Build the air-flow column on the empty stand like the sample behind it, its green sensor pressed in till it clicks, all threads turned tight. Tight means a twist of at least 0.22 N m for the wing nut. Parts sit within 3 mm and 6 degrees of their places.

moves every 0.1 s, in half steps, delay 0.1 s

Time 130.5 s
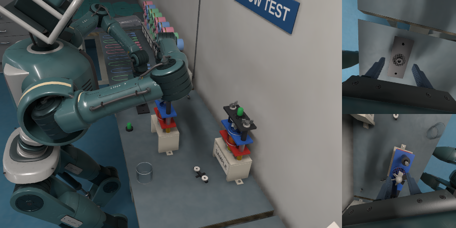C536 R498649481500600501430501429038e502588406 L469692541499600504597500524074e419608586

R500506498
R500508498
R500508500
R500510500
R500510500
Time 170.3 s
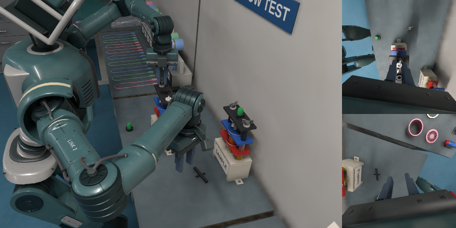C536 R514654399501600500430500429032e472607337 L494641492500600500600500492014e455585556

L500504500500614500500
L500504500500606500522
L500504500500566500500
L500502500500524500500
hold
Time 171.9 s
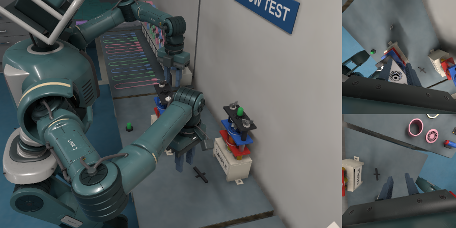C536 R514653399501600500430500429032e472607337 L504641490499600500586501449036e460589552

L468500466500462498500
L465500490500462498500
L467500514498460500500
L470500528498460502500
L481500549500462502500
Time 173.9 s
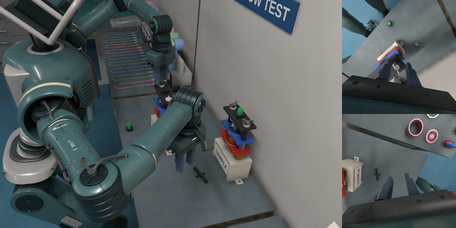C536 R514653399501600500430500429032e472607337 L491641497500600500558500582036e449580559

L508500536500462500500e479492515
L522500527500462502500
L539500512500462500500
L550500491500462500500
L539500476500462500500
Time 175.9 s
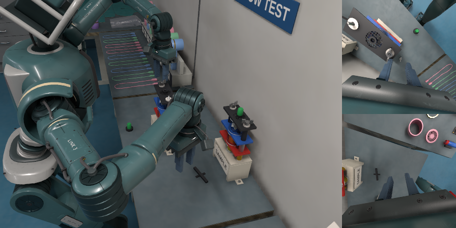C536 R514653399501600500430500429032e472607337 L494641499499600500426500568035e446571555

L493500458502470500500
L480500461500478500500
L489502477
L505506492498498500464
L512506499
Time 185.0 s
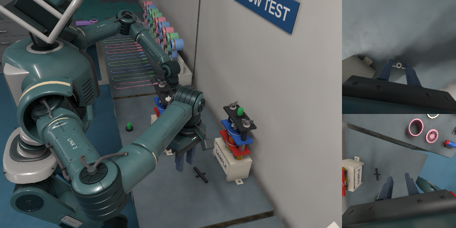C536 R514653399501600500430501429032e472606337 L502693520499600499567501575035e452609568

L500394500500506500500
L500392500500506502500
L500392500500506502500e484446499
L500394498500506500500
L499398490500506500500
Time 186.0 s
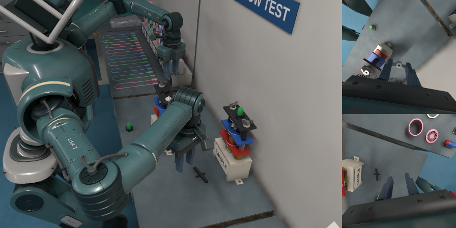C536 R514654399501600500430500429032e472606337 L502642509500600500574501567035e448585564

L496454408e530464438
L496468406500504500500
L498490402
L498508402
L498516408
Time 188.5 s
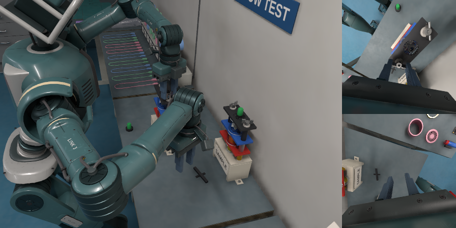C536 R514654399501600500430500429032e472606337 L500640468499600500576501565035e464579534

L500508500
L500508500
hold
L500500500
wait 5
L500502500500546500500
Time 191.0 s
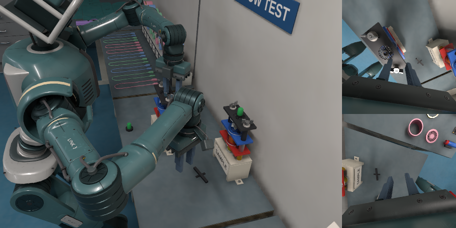C536 R514654399501600500430500429032e472606337 L504641471500600500587500450036e467588537

L535500490500478500500
L529500476500480500500
L507500457500480500500
L487500447500478498500
L473500458500478498500
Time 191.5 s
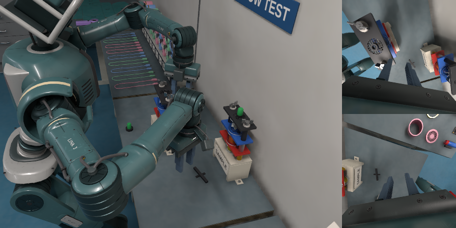C536 R514654399501600500430500429032e472606337 L510641465499600500595501469036e470588527

L465500482500480500500
L462500508500480500500
L465500524500478500500
L481498547500478500500
L500498564500480502500
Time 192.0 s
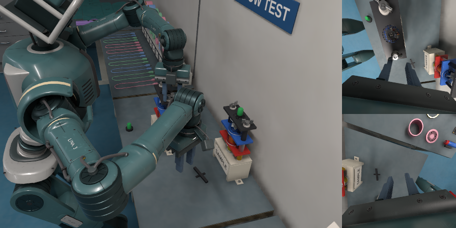C536 R514654399501600500430500429032e472606337 L502641463500600500599500487036e468586531

L518500557500480502500
L530502536500478500500
L539500512500478500500
L540500492500480500500
L530500466502480500500e511492453
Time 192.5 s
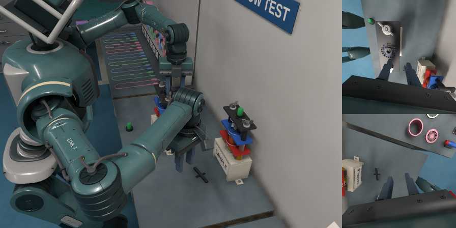C536 R514653399501600500430500429032e472606337 L507641474499600499600501507036e466587538

L515500447502480500500
L493500450500478498500
L476500467500478498500
L463500488500480500500
L458500505498480500500
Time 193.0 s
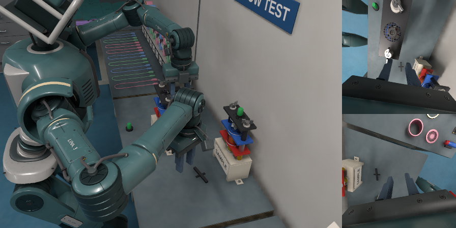C536 R514654399501600500430500429032e472606337 L509641464500600501596500526035e469585528

L460500533498478500500
L470498558500478500500
L490500559500480502500
L513500545500480502500
L530500526502480500500
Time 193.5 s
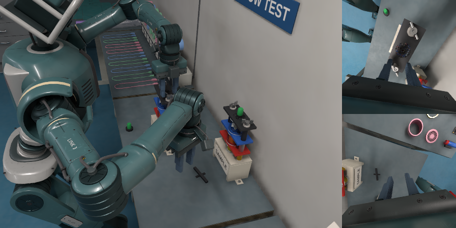C536 R514653399501600500430500429032e472606337 L501641473500600499590501544036e464583539

L539500510502478500500
L541500483500478500500
L538500460500480500500
L517500453500480500500
L493500458500478500500
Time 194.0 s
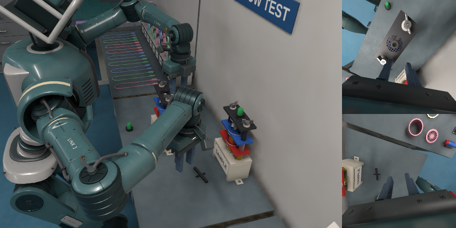C536 R514654399501600500430500429032e472606337 L510641471499600500578501563036e467584532

L472500474500478498500
L459500486500480498500
L451500511498480500500
L448500535498480500500e473478550
L465500546500480500500
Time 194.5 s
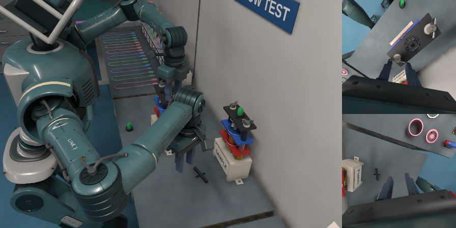C536 R514654399501600500430500429032e472606337 L501641469500600499564501577036e464579536

L489498545500478502500
L514500537500478502500
L530500526502480500500
L544500505502480500500
L551500481500478500500
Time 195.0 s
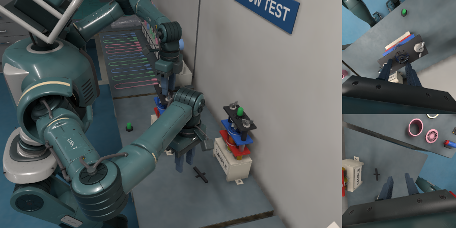C536 R514654399501600500430500429032e472606337 L501641478499600500549501587036e461579541

L538502468500478500500
L514502463500480500500
L488500463500480500500
L472498470500480498500
L459498486500484500500
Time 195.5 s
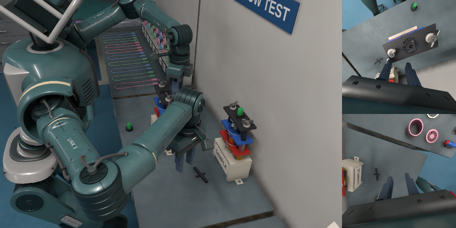C536 R514654399501600500430500429032e472606337 L507641471499600500531500595035e465579532

L456500503500488500500
L472502500
L493506490500498500464
L503504490
hold
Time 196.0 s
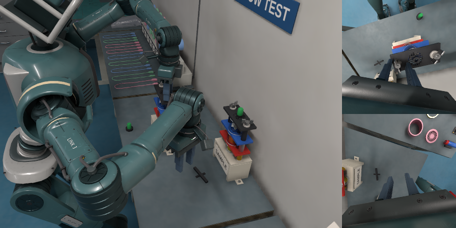C536 R514653399501600500430500429032e472606337 L500641468500600500522500598034e463577533

L500500500
hold
hold
hold
hold
L500500500500536502500
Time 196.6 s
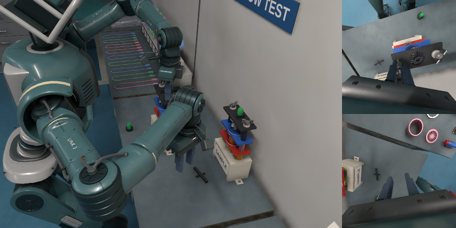C536 R514654399501600500430500429032e472606337 L500642468499600500522500598013e463577533

L500502500500572502500
L500502500498584500500
L500502498498586500500e506516506
L500502498500586502500
L500502498500584502500
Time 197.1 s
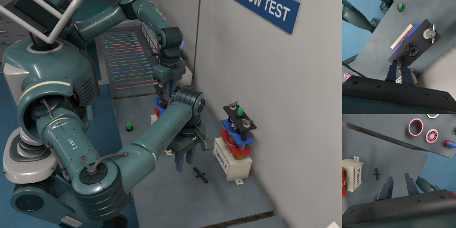C536 R514654399501600500430500429032e472606337 L500642468499600500577500564013e465581534

L500502498500574500500
L500502498498562500500
L500502498498558502500
L500502498498556502500
L500502498500556500500
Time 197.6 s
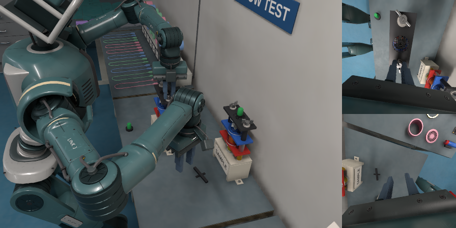C536 R514654399501600500430500429032e472606337 L501642468499600500600501506013e467585535

L500502498500554500500
L500502498500542500500
L500500500500490500500
L500500500500474500500
hold
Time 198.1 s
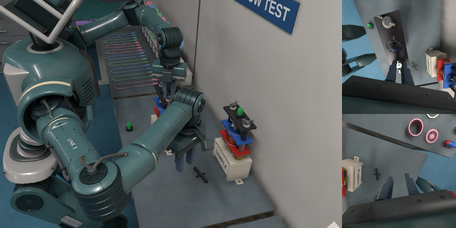C536 R514654399501600500430500429032e472606337 L501642468500600501599501485013e467587535

hold
hold
L500500498500520500500
L500500498500542500500
L500500498500554500500
L500500500500552500500
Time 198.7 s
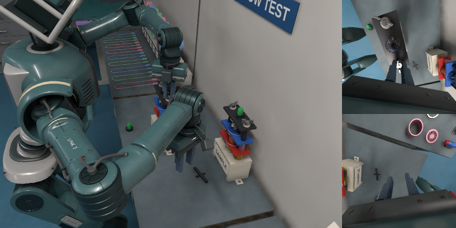C536 R514654399501600500430500429032e472606337 L501642468500600501596500471013e468588535

L500500500500532500500
L500500500500512500500
hold
hold
L500500500500504500512
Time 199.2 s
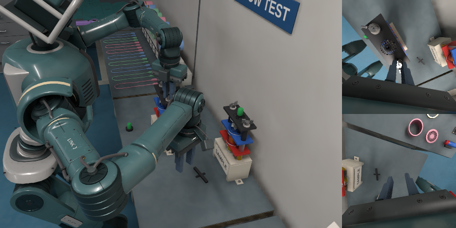C536 R514654399501600500430500429032e472606337 L501642468500600501587500450013e468589536

hold
hold
hold
hold
hold
L500482500
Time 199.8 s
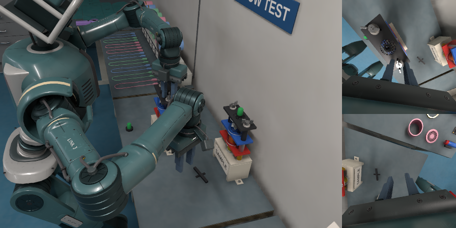C536 R514654399501600500430500429032e472606337 L501642468500600501586500449025e468589536

L496464502500498500511
L477462515500488500500
L454470533500476500500
L433482546500466500500
L421494553500462500500e456480569
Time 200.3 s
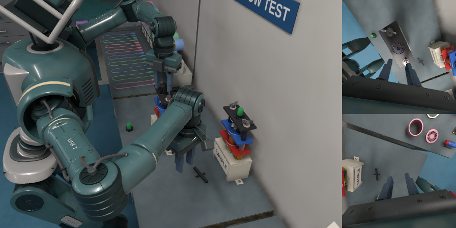C536 R514654399501600500430500429032e472606337 L492634474500600501593500463036e463584543

L417502557500460500500e448480571
L417504557500458502500
L425514551500458502500
L437530544500458502500
L452554533500458502500
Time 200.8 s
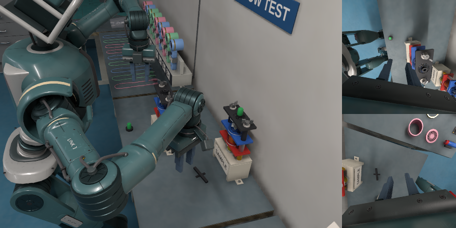C536 R514654399501600500430500429032e472606337 L473636487500600501600500496036e452581558

L465574524500458500500
L475588518500460500500
L481594513498460500500e503530512
L483598511498458500500
L483598511500458500500
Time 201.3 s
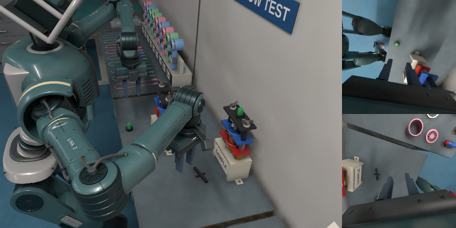C536 R514654399501600500430500429032e472606337 L465658493500600500594500535036e449588565

L483598511500460500500
L485594511500460500500
L485584509500464500500
L488570507500470500500e510536501
L492548504500480500500
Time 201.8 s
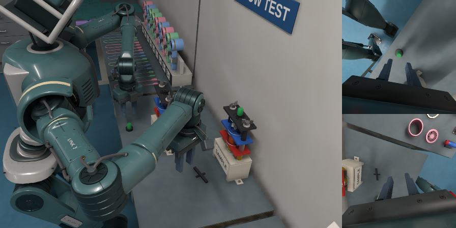C536 R514654399501600500430500429032e472606337 L460684495499600499574501567036e453603566

L496528504500488498500
L498512502
L498502500500498500500
L500500500
hold
hold
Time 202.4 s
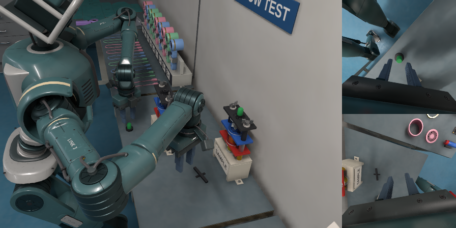C536 R514654399501600500430500429032e472606337 L459688496499600499570501571036e453605566

hold
L500510500
L500520500
L500534500
L500540500
L500534500
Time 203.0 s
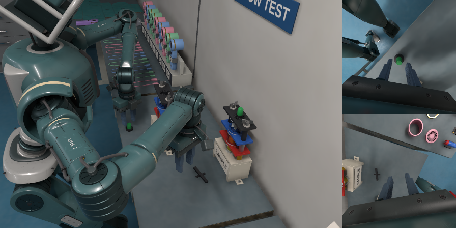C536 R514654399501600500430500429032e472606337 L459692496499600499570501571036e454608566

L500522500
hold
L500502500
hold
hold
L500500500500500500464
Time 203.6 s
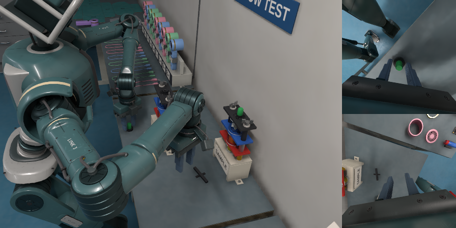C536 R514654399501600500430500429032e472606337 L459697496499600499570501571036e455611565

hold
hold
hold
hold
hold
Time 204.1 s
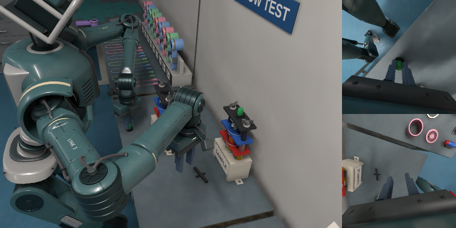C536 R514654399501600500430500429032e472606337 L459697496499600499570501571016e455611565

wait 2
L500480500
L500456500
L500428500e486448507
L500408500e481434509
L500396500e473430512
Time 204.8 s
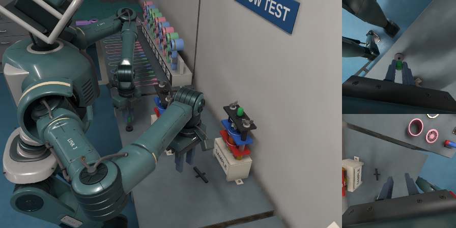C536 R514654399501600500430500429032e472606337 L459686496499600499570501571016e453605566

L502394500
L510396495
L521402491
L539410484
L555418477
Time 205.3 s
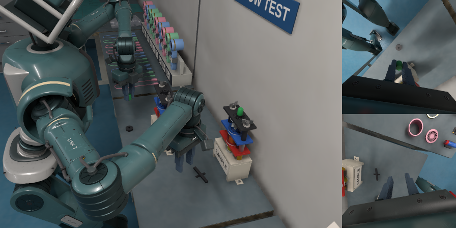C536 R514654399501600500430500429032e472606337 L464656494499600500570501571016e447587567

L566424472500502500500
L570426470e521466459
L572426469
L574432467
L576462467
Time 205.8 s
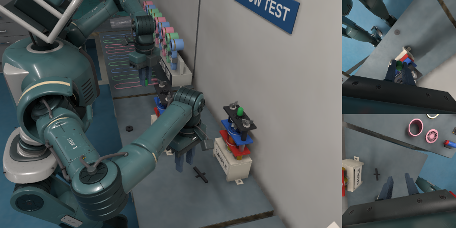C536 R514653399501600500430500429032e472606337 L481638487499600500571501571016e451580558

L576492467
L565514474
L545522481
L523516491
hold
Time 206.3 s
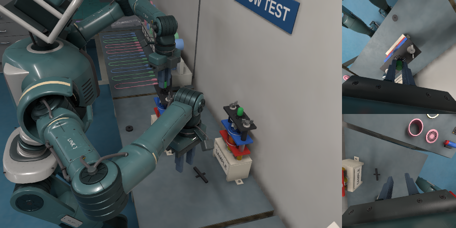C536 R514654399501600500430500429032e472606337 L497637480499600500571501571016e460581546

hold
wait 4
L500502500
L500506500
L500508500
L500508500
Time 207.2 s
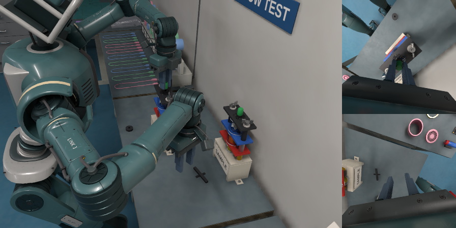C536 R514654399501600500430500429032e472606337 L497638480500600500571500571016e461582546

L500508500
L500508500
L500506500
L500506500
L500498500
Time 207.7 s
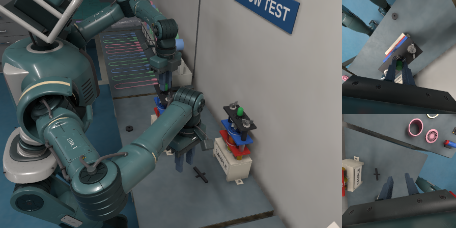C536 R514653399501600500430500429032e472606337 L497640480500600500571500571016e461583546

L500494500
hold
hold
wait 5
L500504500
hold
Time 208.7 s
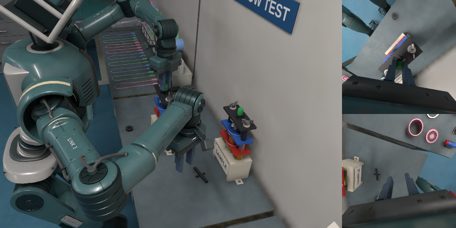C536 R514654399501600500430500429032e472606337 L497639480500600500571500571016e461583546

hold
hold
L500508500
L500514500
L500516500
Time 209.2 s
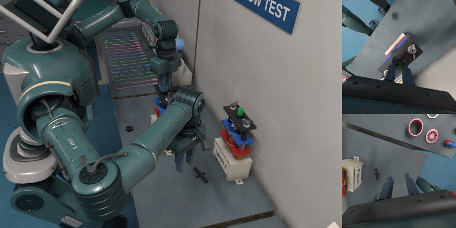C536 R514653399501600500430500429032e472606337 L497640480500600500571500571016e461583546

L500522500
L500526500
L500530500
L500530500
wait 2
L500518500
L500506500
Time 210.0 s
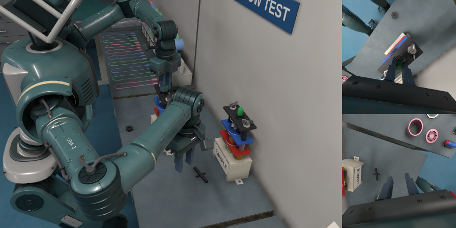C536 R513654399501600500430501429032e472606337 L497641480500600500570500571016e461583546

L500500500
L500496500
hold
hold
L500500500
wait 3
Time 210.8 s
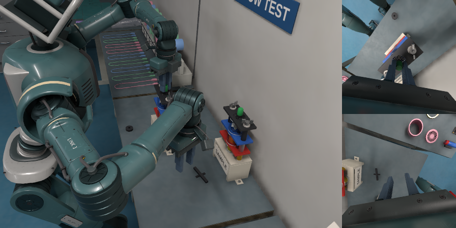C536 R514653399501600500430500429032e472606337 L497641480500600500571500571016e461583546

L500498500500500500512
L500496500
hold
hold
L500500500
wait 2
L500486500
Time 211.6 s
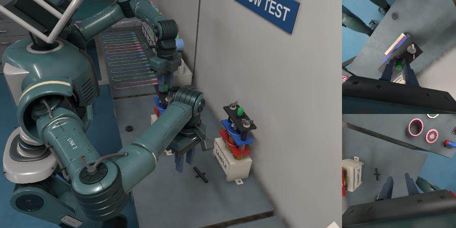C536 R514654399501600500430500429032e472606337 L497640480500600500571500571028e461583546

L498472502500500500522
L487464511
L472464526
L453472543
L439482556
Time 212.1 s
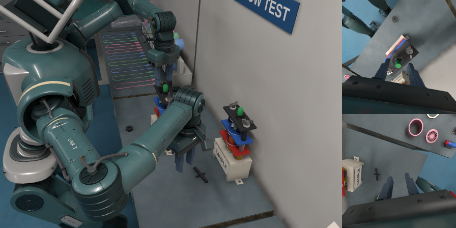C536 R514654399501600500430500429032e472606337 L494633483500600500571500571050e458580549

L434490560
L435490558
L443492552
L454494541
L468496528
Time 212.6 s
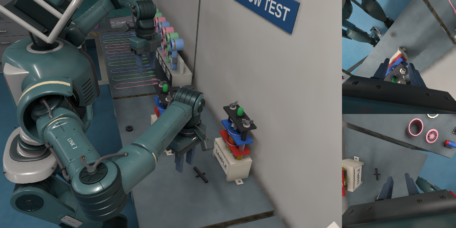C536 R514654399501600500430500429032e472606337 L478629498500600500571500571050e444580565

L481496517
hold
L498500502
hold
hold
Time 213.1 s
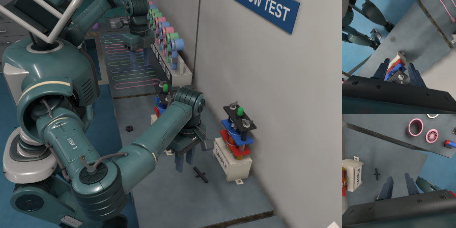C536 R514654399501600500430500429032e472606337 L473629502500600500571500571050e439581569

hold
hold
hold
hold
hold
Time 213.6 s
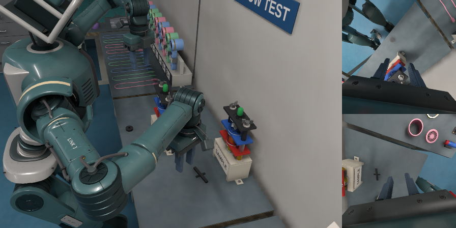C536 R514654399501600500430500429032e472606337 L473629502500600500571500571050e439581569

hold
hold
hold
hold
hold
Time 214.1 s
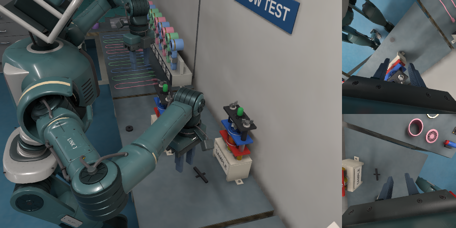C536 R514654399501600500430500429032e472606337 L473629502500600500571500571050e439581569

done
